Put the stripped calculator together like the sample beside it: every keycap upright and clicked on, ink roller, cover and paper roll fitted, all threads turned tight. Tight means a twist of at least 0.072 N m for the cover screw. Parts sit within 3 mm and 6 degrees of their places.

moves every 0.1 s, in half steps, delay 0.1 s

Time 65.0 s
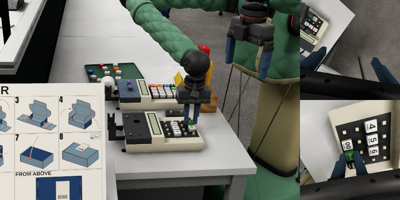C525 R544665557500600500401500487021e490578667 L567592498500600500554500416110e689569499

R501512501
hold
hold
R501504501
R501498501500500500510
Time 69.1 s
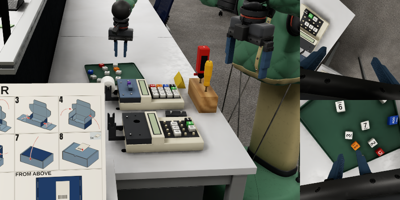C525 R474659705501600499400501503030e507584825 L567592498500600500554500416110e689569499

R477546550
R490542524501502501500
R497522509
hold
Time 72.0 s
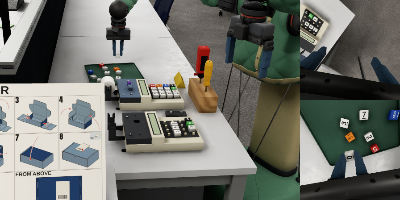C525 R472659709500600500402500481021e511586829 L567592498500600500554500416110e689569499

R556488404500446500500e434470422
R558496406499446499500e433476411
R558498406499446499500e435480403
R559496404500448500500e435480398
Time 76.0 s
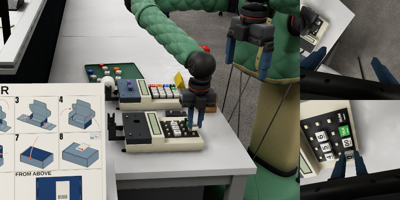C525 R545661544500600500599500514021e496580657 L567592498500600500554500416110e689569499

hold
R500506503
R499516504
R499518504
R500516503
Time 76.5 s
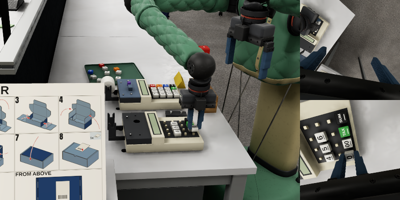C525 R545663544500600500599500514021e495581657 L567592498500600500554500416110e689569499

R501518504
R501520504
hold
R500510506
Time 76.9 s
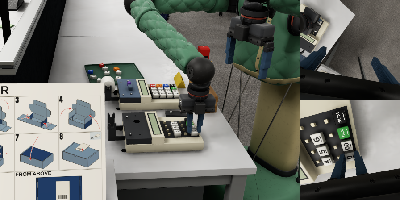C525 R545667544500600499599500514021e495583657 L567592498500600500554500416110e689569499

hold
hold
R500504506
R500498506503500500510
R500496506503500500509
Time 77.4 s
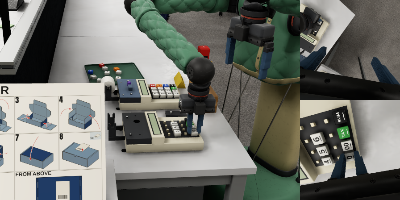C525 R545667544500600500599500514021e495583657 L567592497500600500554500416110e689569499

R500496506500500500500
hold
R500492503
R499470504500502500500
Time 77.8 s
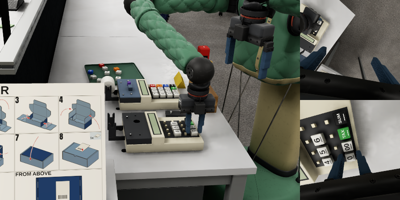C525 R545666544500600500599500514030e495583657 L567592498500600500554500416110e689569499

R496446510500506500500
R482436536500510500500
R466440561500514500500
R452460581500518500500e463476567
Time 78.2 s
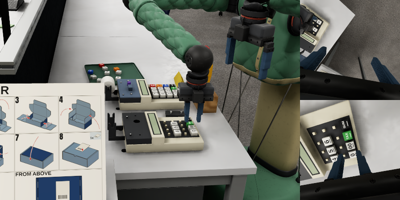C525 R542656549500600500600500508030e493578661 L567592497500600500554500416110e689569499

R448482591500518500500
R446494596500518500500
R446496596501518499500
R446498596501518499500
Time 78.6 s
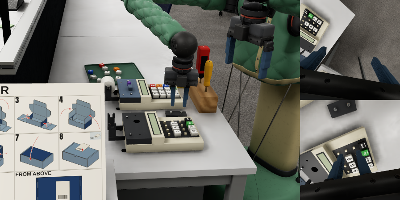C525 R531653568500600499600500495030e484573680 L567592498500600500554500416110e689569499

R445498594501518501500e470500585
R444498596501518501500e472500592
R445496594500518500500e477500589
R444498593501516499500e480502592
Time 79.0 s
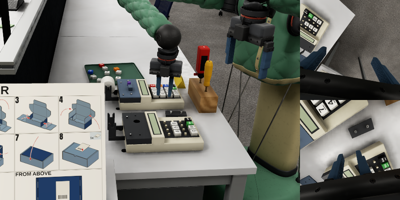C525 R520653588500600500598500481030e477572701 L567592498500600500554500416110e689569499

R441496590501516499500
R439498589500518500500
R438498590500518500500
R439498589500518500500e496504591
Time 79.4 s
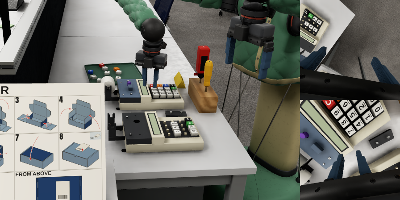C525 R507653607500600500595500469030e473572724 L567592498500600500554500416110e689569499

R434498589501518501500e500502586
R432496587501518501500e503506586
R433496583501518499500e506510583
R429498585500518500500e508512586
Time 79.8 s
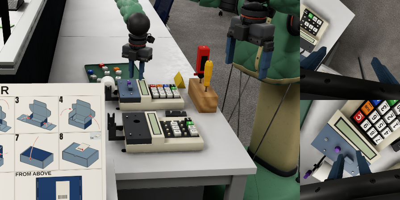C525 R493653625500600500590500457030e473572745 L567592498500600500554500416110e689569499

R428500583500518500500e511512580
R428498583500518500500e514508578
R428498580500516500500
R425496580501518501500
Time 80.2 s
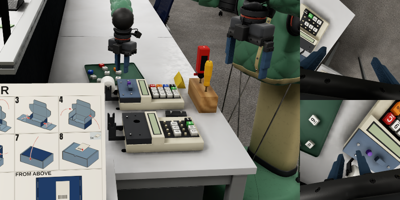C525 R478653643500600500584500445030e476573765 L567592498500600500554500416110e689569499

R426498579501518501500
R428498578500518500500e518506556
R424498579500518500500
R425504578500518500500
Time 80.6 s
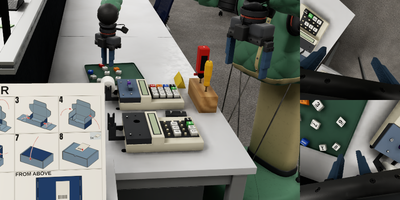C525 R462653659500600500575500434030e481575781 L567592498500600500554500416110e689569499

R429520576500518500500
R443546562501518501500
R460566545501516501500e500524506
R479566524500512500500e496518493
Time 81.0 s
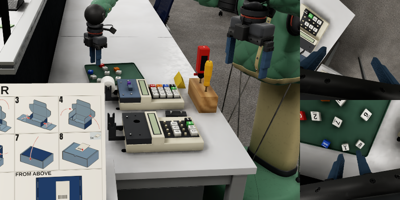C525 R448660673500600500566500425030e485579792 L567592498500600500554500416110e689569499

R490548510499508501500e494514489
R500526503e493512485
R503504500500502500500e494504489
Re494504489
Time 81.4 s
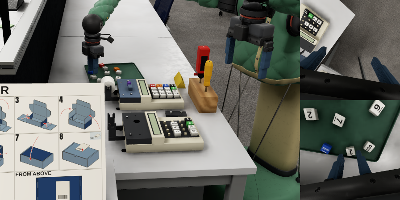C525 R446669676500600500562500422030e485582792 L566592498500600500554500416110e689570499

hold
hold
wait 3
R503496500
hold
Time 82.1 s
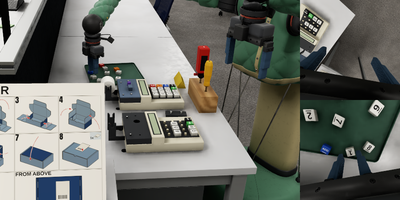C525 R446669675501600500562500422030e485582792 L566592498500600500554500416110e689569499

hold
hold
R500512500
R500524500
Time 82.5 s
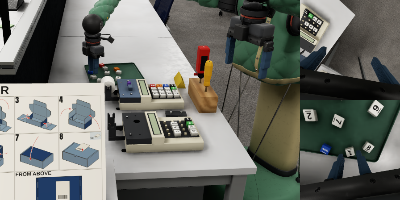C525 R446669675501600500562500422030e485582792 L567592498500600500554500416110e689569499

R501524501
R501516501
R501508501
R501502501
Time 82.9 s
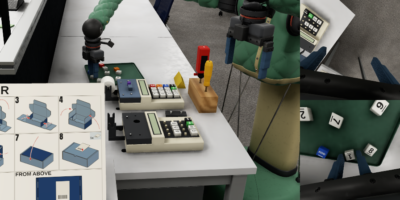C525 R446674675501600500562500422030e485584791 L566592498500600500554500416110e689569499

hold
R501498501500500503470
hold
R501496501500500500500
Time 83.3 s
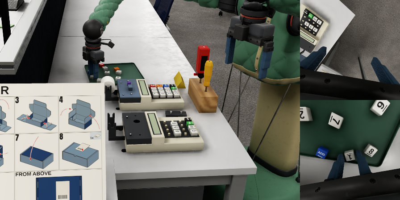C525 R446674675500600500562500422028e484584791 L567592498500600500554500416110e689569499

hold
hold
hold
R501484501
R501458501
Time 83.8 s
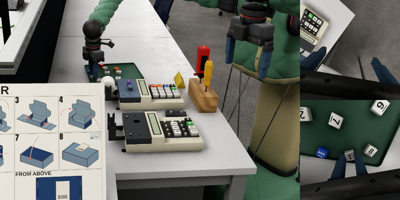C525 R446674675500600500562500422021e484584791 L567592498500600500554500416110e689569499

R506428497500502500500
R513406490500506500500e498472493
R525406474500510500500e493468479
R543418453500510500500e485470461
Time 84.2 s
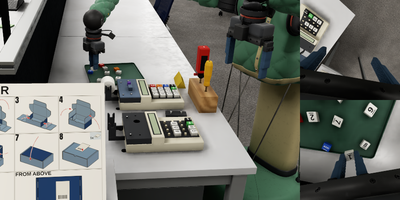C525 R447661674500600500561500420021e485580792 L567592498500600500554500416110e689569499

R560446435501508499500e478474442
R568476427501508499500e473484430
R572492422500510500500e473492430
R576498421500510500500e473494424
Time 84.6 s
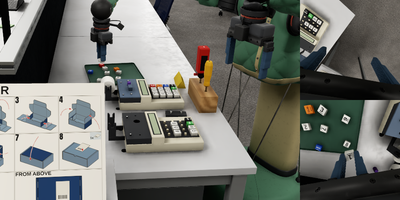C525 R458649661500600501555501416021e482574784 L567592498500600500554500416110e689569499

R576498421499510499500e475492417
R575496422499508499500
R574496421500508500500
R571498421499510501500
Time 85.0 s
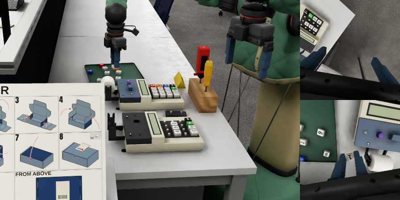C525 R474649644500600501549501413021e477571768 L567592498500600500554500416110e689569499

R569498420497510500500e484496404
R569498417499508499500e487494396
R567496417500508500500e490496396
R566498414500510500500e494500388
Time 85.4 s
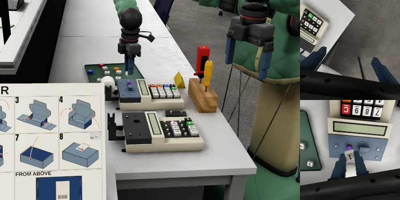C525 R489649626500600501543501410021e474570749 L567592498500600500554500416110e689569499

R564498414499510499500e498502393
R562496413497508500500e502504391
R562496413499508501500e507504390
R559498413500510500500e512504387
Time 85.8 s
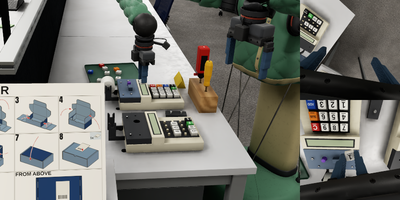C525 R503649606500600501536501407021e474568726 L567592497500600500554500416110e689569499

R558498409499510499500e518506384
R555496409497508500500
R555496409497508500500
R554498407500510500500
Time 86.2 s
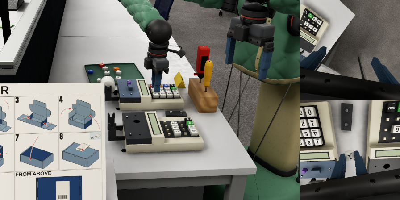C525 R515649586500600501530501405021e477568704 L567592497500600500554500416110e689569499

R552496406500510500500
R554496404499510501500e542510388
R554498407497508500500e545510393
R552500409497508500500
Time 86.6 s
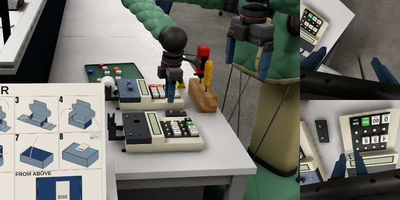C525 R526649565500600501523501403021e484569682 L567592497500600500554500416110e689569499

R547514414499510501500
R543534422499510501500
R532548444497508500500
R515548473
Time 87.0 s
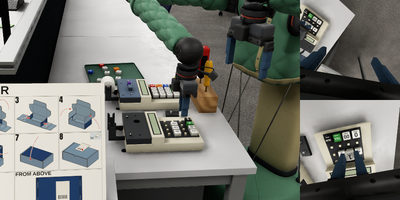C525 R536653546500600501516501401021e493572662 L567592498500600500554500416110e689569499

R506536494500502500500
R500512503500502500500
hold
hold
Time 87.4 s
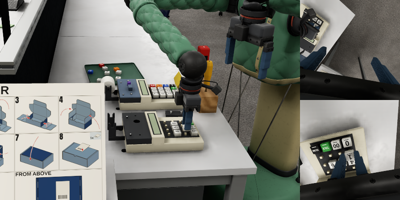C525 R538661542500600501513501401021e495577658 L566592498500600500554500416110e689569499

R500498503
hold
hold
R497496506
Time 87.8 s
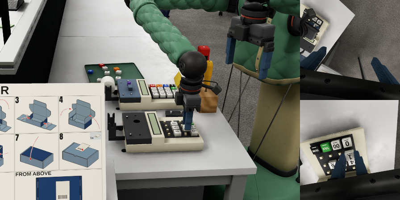C525 R539661542500600500513500401021e495577658 L567592497500600500554500416110e689569499

hold
hold
hold
R503508503
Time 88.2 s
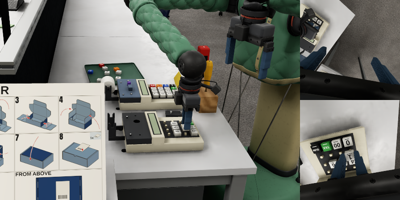C525 R538661543500600500513500401021e495577659 L567592498500600500554500416110e689569499

R503516503
R501518501
R501514501
R500518503
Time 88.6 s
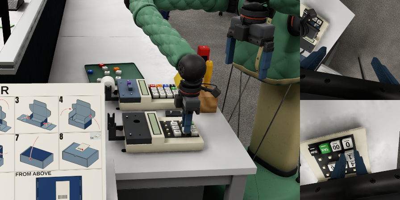C525 R538664543500600501513501401021e495579658 L567592497500600500554500416110e689569499

R500518503
R500514503
hold
hold
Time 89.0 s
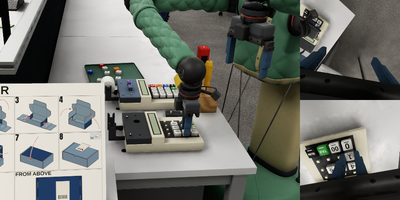C525 R538666543500600500513500401021e495580658 L567592498500600500554500416110e689569499

hold
R501506504
R501500504500500500510
R501498504500500500509
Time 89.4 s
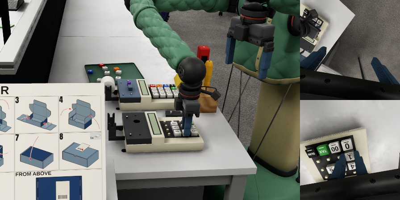C525 R538666543500600500513500401021e495580658 L567592498500600500554500416110e689569499

hold
hold
R500490506
R496472510
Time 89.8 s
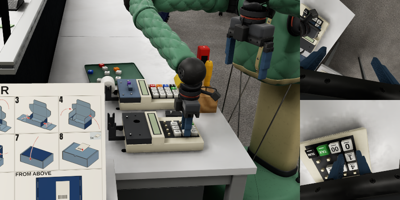C525 R538667543500600500513500401030e495580658 L567592497500600500554500416110e689569499

R490454521500502500500
R477454553500506500500e477474541
R466466584500508500500e462478569
R456480600500508500500e455490584
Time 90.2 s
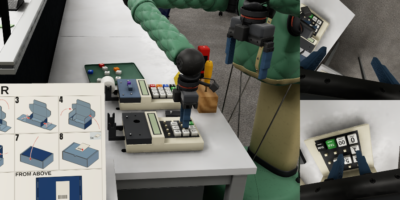C525 R536660548500600500512500401030e492575664 L567592497500600500554500416110e689569499

R458490601500508500500e459494583
R458496601500508500500
R458496601500508500500
R456498603501508499500
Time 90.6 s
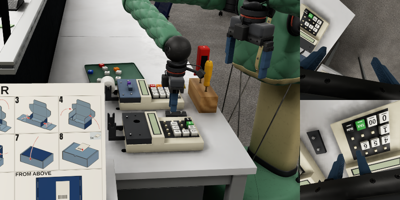C525 R527657569500600499506499400030e482571684 L567592498500600500554500416110e689569499

R456498603501510499500
R456498600501510499500e477498589
R456498600501508501500
R458496601501508501500
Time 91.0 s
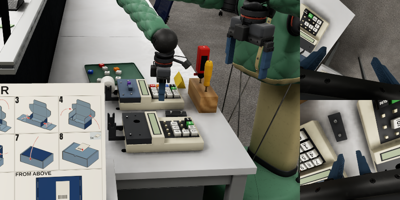C525 R518657591500600500499500400030e476570706 L567592498500600500554500416110e689569499

R458498601500508500500
R456498603501508499500e490508599
R455498604501508499500e496504599
R456498603500508500500e500504603
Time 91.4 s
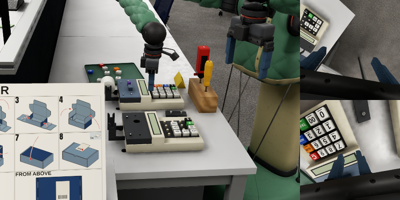C525 R509657612500600500493500400030e473570729 L567592498500600500554500416110e689569499

R458498601500508500500e505508602
R458496598501508501500e509506597
R456498603501510501500e513510602
R458500601501510499500e517514600
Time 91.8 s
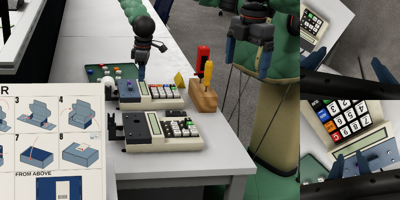C525 R499657634500600500487500401030e475570754 L567592498500600500554500416110e689569499

R456496600501508499500e521514601
R456498600500508500500e527514599
R458498601500508500500e531516597
R458498601501508501500e534516591
